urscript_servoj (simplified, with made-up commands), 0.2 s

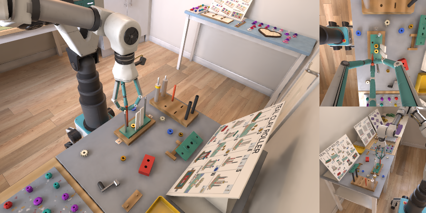R joints 127 41 -119 133 104 -70 113, 453 -115 139, 0 0 -100, 87 -50 0, 6, tips 0 -10 199, 8 4 199, -9 5 199. Torso joints 306. Base. Camera 835 -450 637, -41 60 -69, 76 64 10
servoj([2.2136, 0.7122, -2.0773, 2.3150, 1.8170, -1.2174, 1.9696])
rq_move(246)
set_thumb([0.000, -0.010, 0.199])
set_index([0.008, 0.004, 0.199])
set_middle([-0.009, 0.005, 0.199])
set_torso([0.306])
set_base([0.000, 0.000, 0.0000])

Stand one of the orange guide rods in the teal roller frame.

servoj([2.2118, 0.7056, -2.0925, 2.3140, 1.8093, -1.2036, 1.9723])
rq_move(255)
set_thumb([0.000, -0.005, 0.197])
set_index([0.002, 0.000, 0.197])
set_middle([-0.002, 0.000, 0.196])
set_torso([0.308])
